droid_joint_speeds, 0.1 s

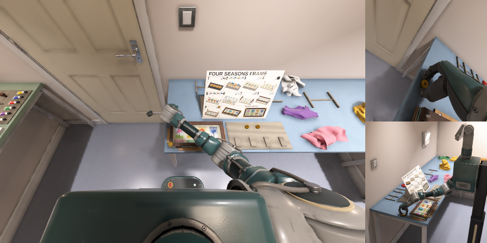R joints 26 5 -54 81 -7 -70 56, 533 82 795, 1 0 -100, 100 1 1, 25, tips 15 27 125, 23 65 125, 7 68 125, -10 40 66, -21 39 59. Torso joints 792. Base. Head 0 62. Camera 117 -1 1495, 47 0 -88, 0 -100 0

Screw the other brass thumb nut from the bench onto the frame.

[0.01, -0.01, 0.00, -0.01, 0.00, 0.00, 0.00, 0.81, 0.001, 0.012, 0.001, 0.001, -0.020, 0.002, 0.000, -0.016, 0.000, 0.000, 0.000, 0.000, 0.000, 0.000, 0.000, 0.000, 0.000, 0.000, 0.00, 0.00, 0.00]
